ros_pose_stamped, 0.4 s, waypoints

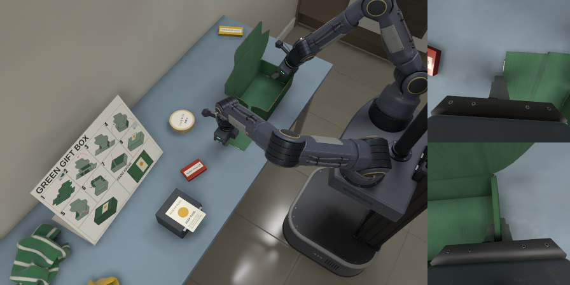R 548 -102 29, 44 1 -90, 3 -100 0, 9. L 542 301 12, 0 0 -100, 4 -100 0, 0. Base. Camera 138 986 1284, 30 -44 -85, -83 -56 0
right_pose: {position: {x: 0.5478, y: -0.1022, z: 0.0289}, orientation: {x: -0.974, y: -0.015, z: -0.227, w: 0.002}}
right_gripper: {position: 0.0086}
left_pose: {position: {x: 0.5424, y: 0.3010, z: 0.0122}, orientation: {x: 1.000, y: 0.018, z: 0.000, w: 0.000}}
left_gripper: {position: 0.0000}
base: {forward: 0.0000, left: 0.0000, turn_left: 0.000}

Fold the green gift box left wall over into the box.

right_pose: {position: {x: 0.5481, y: -0.1022, z: 0.0273}, orientation: {x: -0.974, y: -0.018, z: -0.226, w: 0.008}}
right_gripper: {position: 0.0048}
left_pose: {position: {x: 0.5428, y: 0.2983, z: 0.0208}, orientation: {x: 0.997, y: 0.016, z: 0.002, w: 0.077}}
base: {forward: 0.0001, left: 0.0000, turn_left: 0.000}
